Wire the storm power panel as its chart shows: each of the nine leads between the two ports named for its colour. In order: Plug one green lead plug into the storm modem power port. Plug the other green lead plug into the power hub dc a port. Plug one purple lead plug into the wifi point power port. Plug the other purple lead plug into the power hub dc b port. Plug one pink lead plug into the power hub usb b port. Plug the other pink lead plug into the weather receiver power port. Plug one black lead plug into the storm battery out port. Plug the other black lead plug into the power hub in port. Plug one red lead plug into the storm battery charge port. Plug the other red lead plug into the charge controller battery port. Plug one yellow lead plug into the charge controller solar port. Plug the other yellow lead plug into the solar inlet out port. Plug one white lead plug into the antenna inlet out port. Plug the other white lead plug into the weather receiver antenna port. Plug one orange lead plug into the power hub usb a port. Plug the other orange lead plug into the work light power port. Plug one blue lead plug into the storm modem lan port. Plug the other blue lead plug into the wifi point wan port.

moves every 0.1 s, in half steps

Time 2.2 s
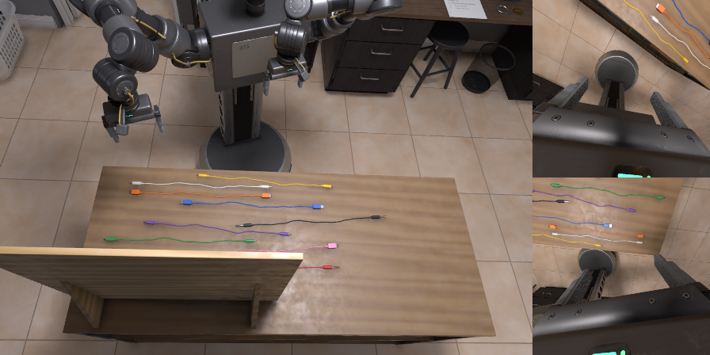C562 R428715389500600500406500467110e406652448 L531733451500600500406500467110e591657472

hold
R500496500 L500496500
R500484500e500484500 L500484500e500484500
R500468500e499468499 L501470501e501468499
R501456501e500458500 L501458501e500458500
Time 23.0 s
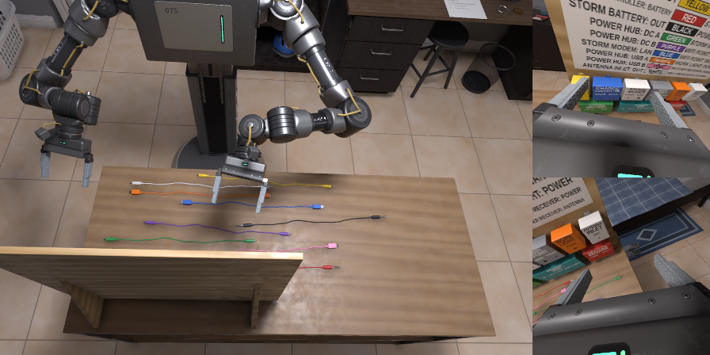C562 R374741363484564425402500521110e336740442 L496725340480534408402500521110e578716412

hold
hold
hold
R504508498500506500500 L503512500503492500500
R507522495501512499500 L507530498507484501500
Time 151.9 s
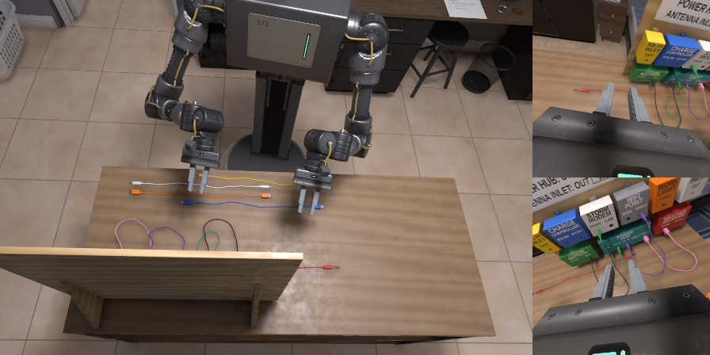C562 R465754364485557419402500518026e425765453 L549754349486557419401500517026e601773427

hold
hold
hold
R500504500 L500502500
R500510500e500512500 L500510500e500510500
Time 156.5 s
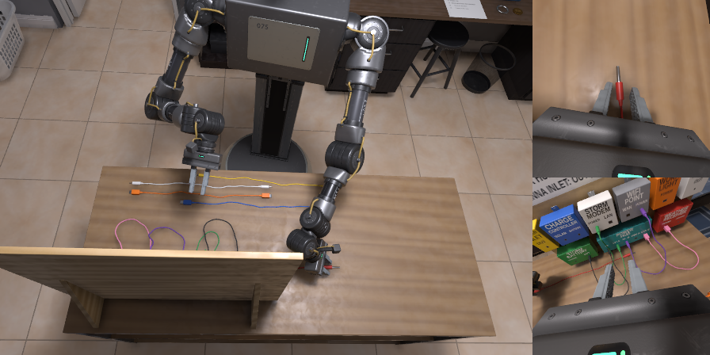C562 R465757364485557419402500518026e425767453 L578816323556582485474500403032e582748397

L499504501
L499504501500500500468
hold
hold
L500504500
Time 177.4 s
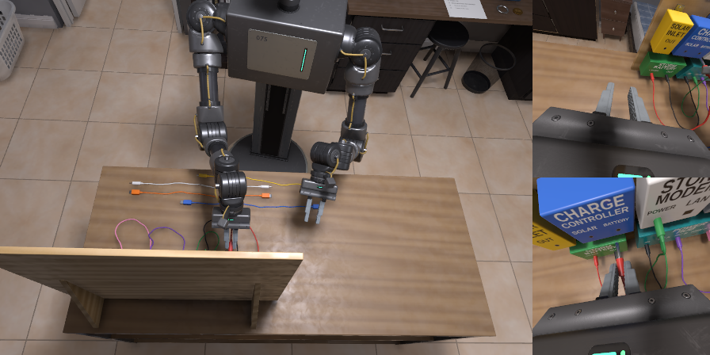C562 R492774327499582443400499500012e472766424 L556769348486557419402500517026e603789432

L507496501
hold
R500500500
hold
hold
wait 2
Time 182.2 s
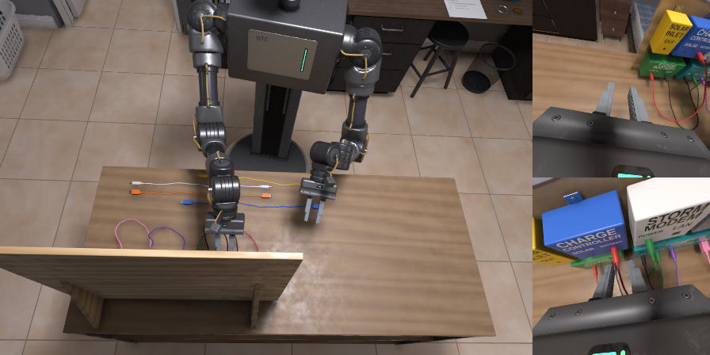C562 R488770321499580440400500501026e470764422 L556769348486557419401500517026e603789431

R457480588483508501500 L486500503
R450494590480510501500 L486502503
R448506590480510501500 L487500502
R446512589479510502500 L485500502
R447514585480510504500 L486500503
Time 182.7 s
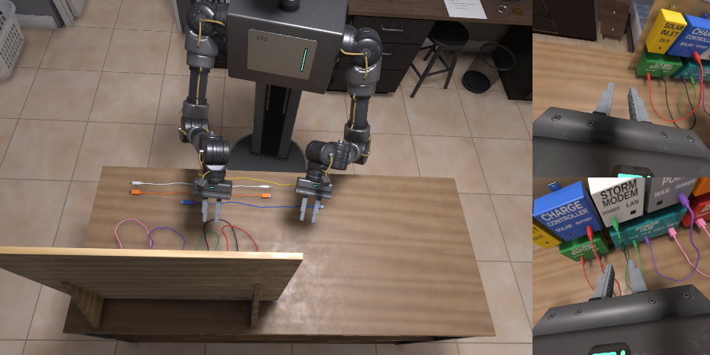C562 R476766345494569428400501509026e450780440 L552768349486557419401500517026e605787428

R453514579483510504500 L487500502
R463508564486508501500 L489500501
R472504548490506502500 L494500500
R484502529494504500500 L497500500
R492500515497502500500 L497500500
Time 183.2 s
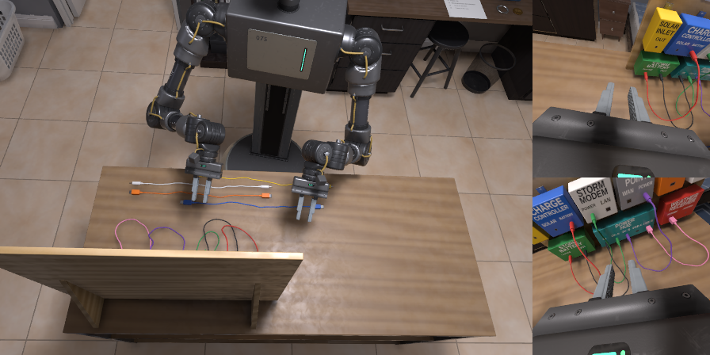C562 R466768363486558419401500517026e423777451 L549768349486557419401500517026e606786426

R497500506
hold
hold
B500500502
B500500511
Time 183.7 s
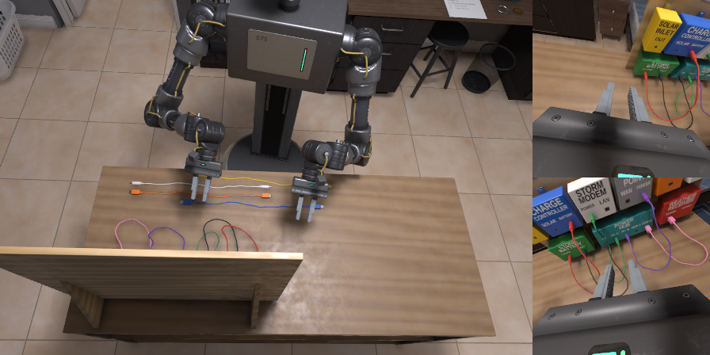C562 R465768364486557419401500517026e423777452 L549768349486557419401500517026e606786426

B500500523
R503500500 L504500501 B500500535
R504500498 B500500546
B500500556
R503498500 L503500500 B500500563
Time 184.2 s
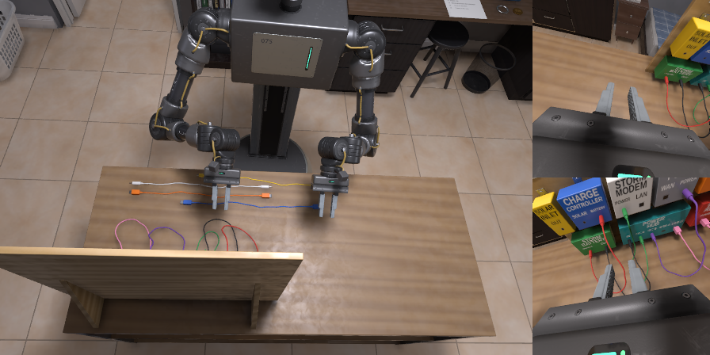C562 R486769355498557418400500503026e431777436 L571768353498557418400500502026e616786438

B500500570
L501500501 B500500574
R501500501 B500500576
R501500501 B500500577
B500500574
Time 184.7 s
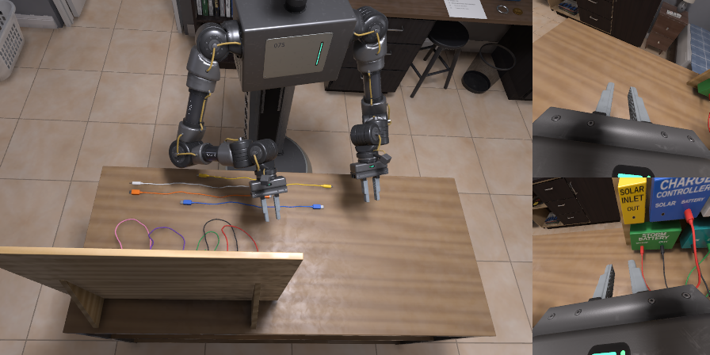C562 R530769348521557421403500474026e453776410 L612769370521557421403500474026e630786464

B500500570
B500500566
B500500558
B500500548
R497500500 B500500538
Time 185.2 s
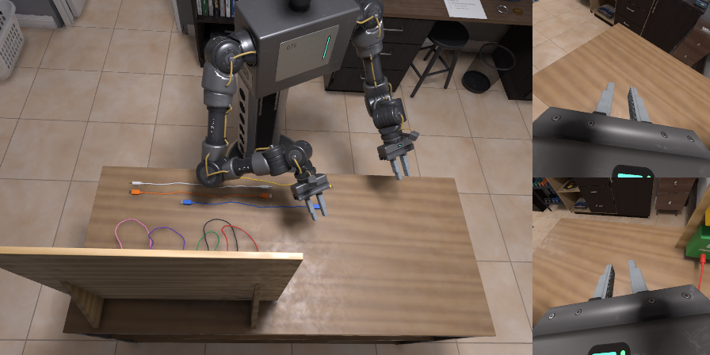C562 R563769352538557427411500454026e477776394 L638769391538557427411500454026e636786488

B500500526
R496500499 L497498497 B500500514
R496500499 L496500496 B498500505
L497500497 B490500500
B479500499
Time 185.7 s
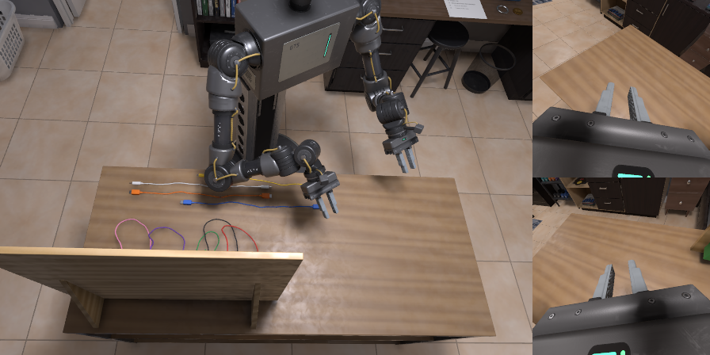C562 R573769354543558430415500448026e481777393 L645769398543557430415500448026e636786494

B467500499
B457500500
B449500500
B442500500
B439500500
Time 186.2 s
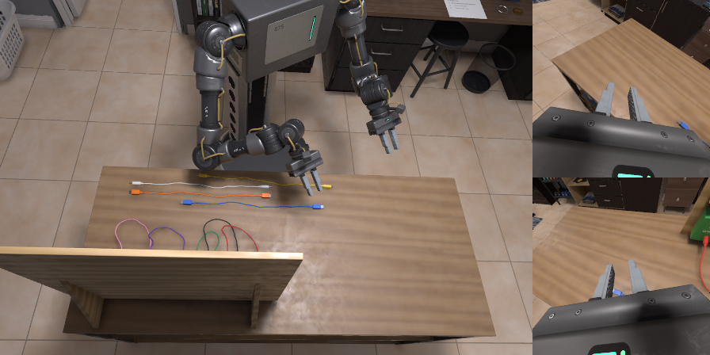C562 R561769373543558430415500448026e469777414 L633769417543557430415500448026e624786515

B435500500
B436500500
B438500500
B442500500
B449500500
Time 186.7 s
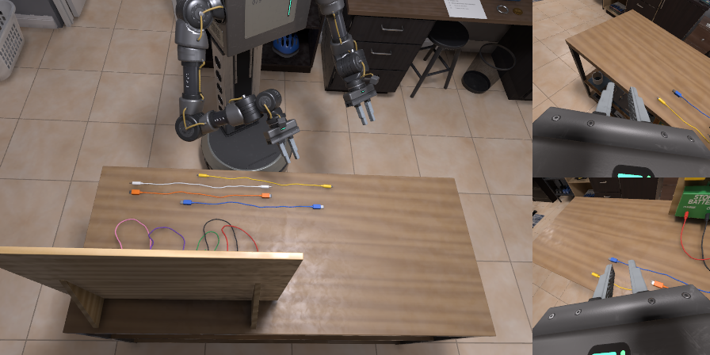C562 R541768406543557430415500448026e451777443 L614768450543557430415500448026e606786544

B458500500
B469500500
B480500500
B490500500
hold
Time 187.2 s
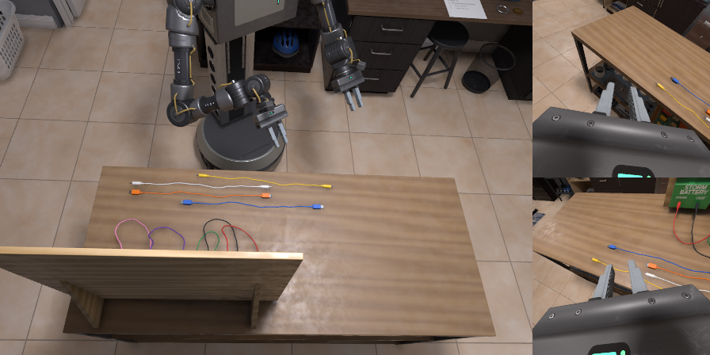C562 R533768419543557430415500448026e443777456 L606768463543557430415500448026e598786557

hold
hold
hold
R499498501
hold
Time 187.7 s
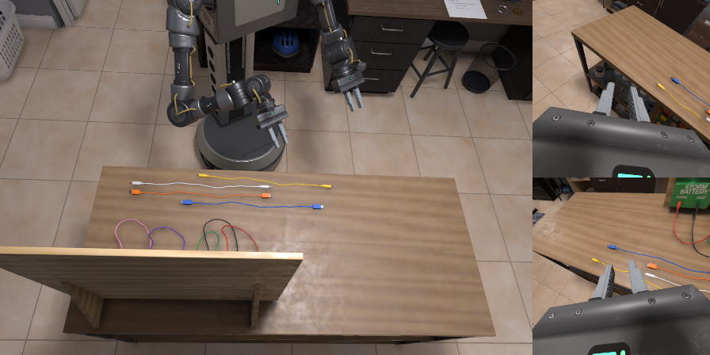C562 R533768418543557430415500448026e443777456 L606768462543557430415500448026e598786557

hold
hold
B500500494
B500500481
R497500500 B500500467
